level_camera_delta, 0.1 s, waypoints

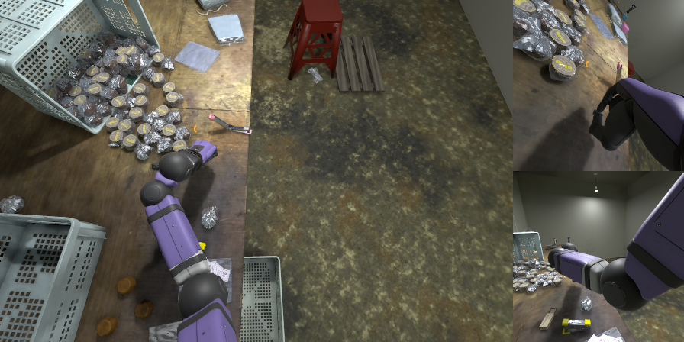R -179 717 316, 8 100 -4, 15 2 99, 0, tips 18 38 104, 20 55 103, 7 32 73, -8 29 67, -17 31 59. Base. Camera 752, 0 93 36, 100 0 0

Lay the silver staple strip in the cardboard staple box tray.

R476490467501472497500t500503498i500496498m500500501r500500499l501500501 B500500500
